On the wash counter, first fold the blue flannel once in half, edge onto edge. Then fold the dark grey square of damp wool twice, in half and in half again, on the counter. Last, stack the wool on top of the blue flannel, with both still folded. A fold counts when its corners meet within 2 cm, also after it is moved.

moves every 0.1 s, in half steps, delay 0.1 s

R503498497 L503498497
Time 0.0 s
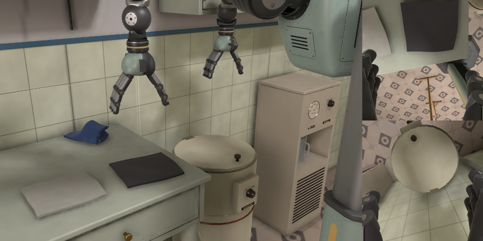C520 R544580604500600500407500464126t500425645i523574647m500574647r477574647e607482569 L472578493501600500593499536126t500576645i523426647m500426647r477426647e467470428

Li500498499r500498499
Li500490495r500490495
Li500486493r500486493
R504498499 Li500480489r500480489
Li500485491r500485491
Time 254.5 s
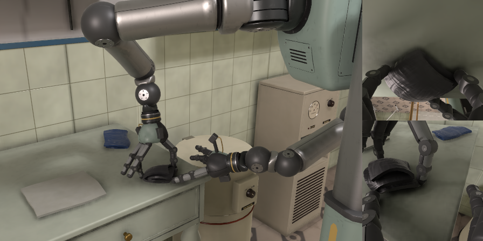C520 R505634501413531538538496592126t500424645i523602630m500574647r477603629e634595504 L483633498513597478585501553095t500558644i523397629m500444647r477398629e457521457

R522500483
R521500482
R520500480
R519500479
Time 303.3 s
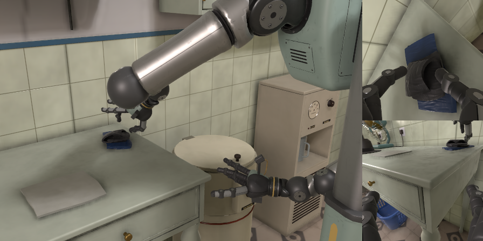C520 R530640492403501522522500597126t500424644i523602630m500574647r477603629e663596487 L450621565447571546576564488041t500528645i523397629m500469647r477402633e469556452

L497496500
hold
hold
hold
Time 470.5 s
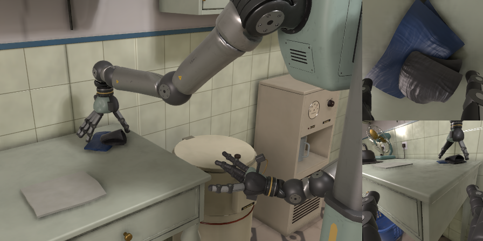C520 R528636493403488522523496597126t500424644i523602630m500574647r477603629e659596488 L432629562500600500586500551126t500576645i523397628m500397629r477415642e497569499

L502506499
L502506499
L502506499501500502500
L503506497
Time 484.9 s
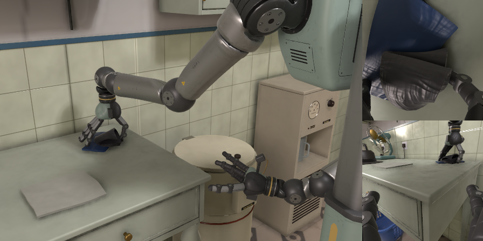C520 R528636493403488522523496597126t500424644i523602630m500574647r477603629e659596488 L434633558500600500594500534122t500537642i523397628m500397629r477414641e499573496

Lt500497500
Lt500500501
hold
Lt500501501
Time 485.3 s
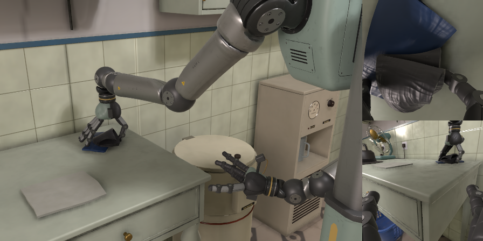C520 R528636493403488522523496597126t500424644i523602630m500574647r477603629e659596488 L434633558500600500594500534120t500535643i523397628m500397629r477414641e499573496

hold
hold
Lt500508501
hold
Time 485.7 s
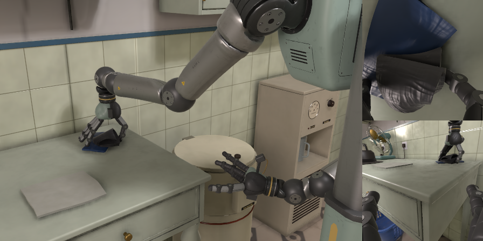C520 R528636493403488522523496597126t500424644i523602630m500574647r477603629e659596488 L434633558500600500594500534122t500537643i523397628m500397629r477414641e499573496

hold
Lt500505499
Lt500502497
Lt500500498
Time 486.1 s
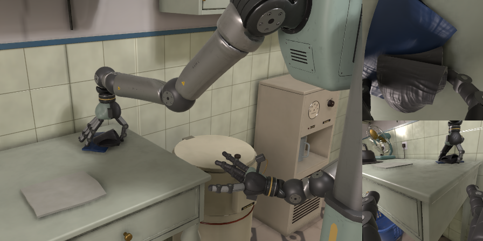C520 R528636493403488522523496597126t500424644i523602630m500574647r477603629e659596488 L434633558500600500594500534126t500543643i523397628m500397629r477414641e499573496

Lt500499500
Lt500499501
Lt500497500
hold
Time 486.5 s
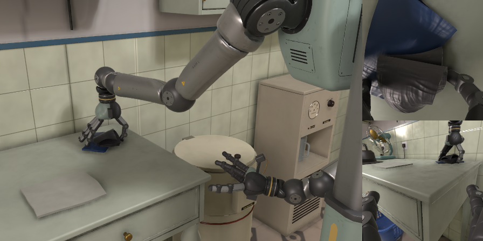C520 R528636493403488522523496597126t500424644i523602630m500574647r477603629e659596488 L434633558500600500594500534126t500542643i523397628m500397629r477414641e499573496

Lt500498500
Lt500500501
Lt500516503
Lt500518503
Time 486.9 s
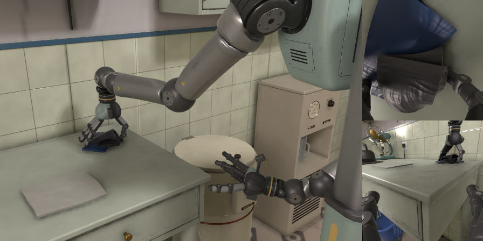C520 R528636493403488522523496597126t500424644i523602630m500574647r477603629e659596488 L434633558500600500594500534126t500543644i523397628m500397629r477414641e499573496

Lt500517502
Lt500519499
L504500499t500522497
Lt500524494
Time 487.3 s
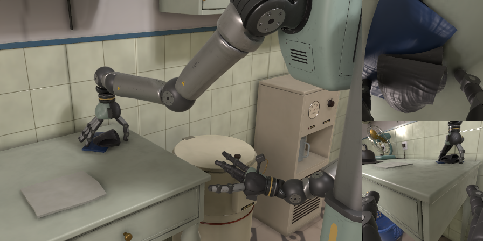C520 R528636493403488522523496597126t500424644i523602630m500574647r477603629e659596488 L434633558500600500594500534126t500565645i523397628m500397629r477414641e499573496

Lt500510498
Lt500498501
Lt500492503
Lt500495502
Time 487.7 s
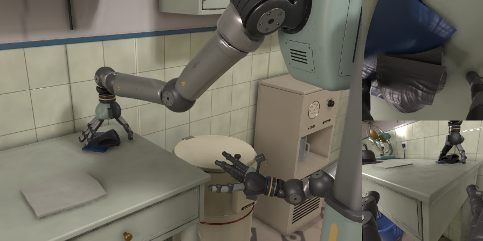C520 R528636493403488522523496597126t500424644i523602630m500574647r477603629e659596488 L434633558500600500594500534126t500574643i523397628m500397629r477414641e499573496

Lt500497501
hold
hold
L502496499t500499500
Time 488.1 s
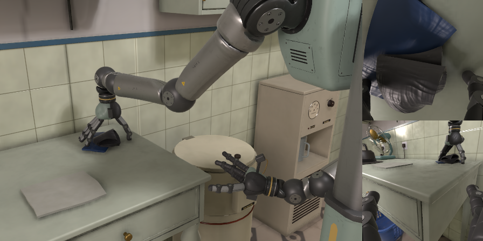C520 R528636493403488522523496597126t500424644i523602630m500574647r477603629e659596488 L434633558500600500594500534126t500570645i523397628m500397629r477414641e499573496

L502492499t500499500
L500490497t500499500
L500488497t500498500
L500488500
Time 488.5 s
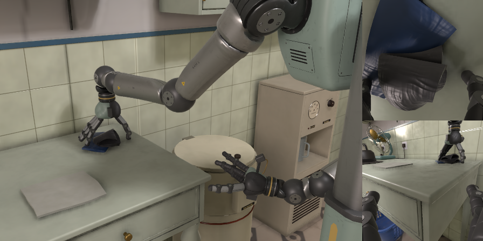C520 R528636493403488522523496597126t500424644i523602630m500574647r477603629e659596488 L434632558500600500594500534126t500569645i523397628m500397629r477415641e499573496

L500488500t500498500
L500488497t500498500
L500490497
L502494499
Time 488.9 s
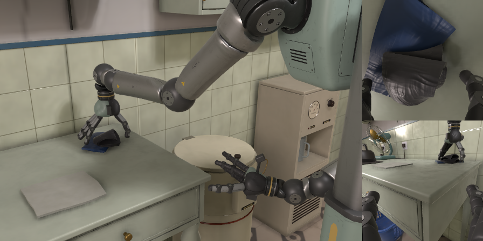C520 R528636493403488522523496597126t500424644i523602630m500574647r477603629e659596488 L433630558500600500594500534126t500566645i523397628m500397629r477415642e499573496

hold
hold
L502482499
L502468499
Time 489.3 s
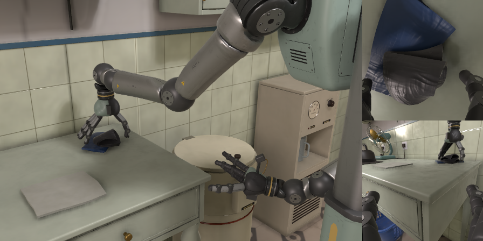C520 R528636493403488522523496597126t500424644i523602630m500574647r477603629e659596488 L433629558500600500594500534126t500565645i523397628m500397629r477415642e499572496

L503462500
L504464499
L502464499
L502464499
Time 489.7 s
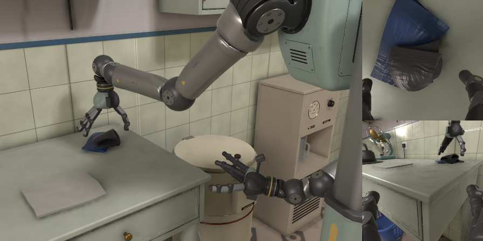C520 R528636493403488522523496597126t500424644i523602630m500574647r477603629e659596488 L433621558500600500594500534126t500565645i523397628m500397629r477415642e499572497

L502464499
L502466499
L502478499
L502490499
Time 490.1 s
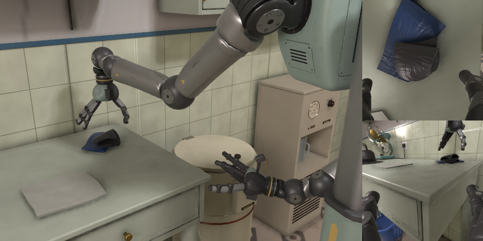C520 R528636493403488522523496597126t500424644i523602630m500574647r477603629e659596488 L433615558500600500594500534126t500565645i523397628m500397629r477415642e498571498

hold
hold
L509498498498514501500
L513498497500530500500
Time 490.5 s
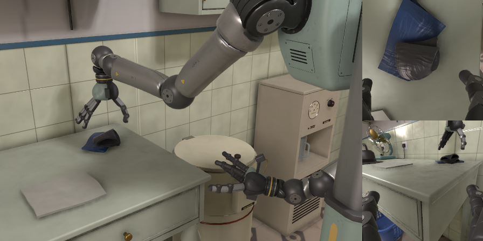C520 R528636493403488522523496597126t500424644i523602630m500574647r477603629e659596488 L433615558500600500595500530126t500565645i523397628m500397629r477415642e499571498

L516498497500536500500
L516498497500534500500
L516500497500532500500
L516500497500534500500
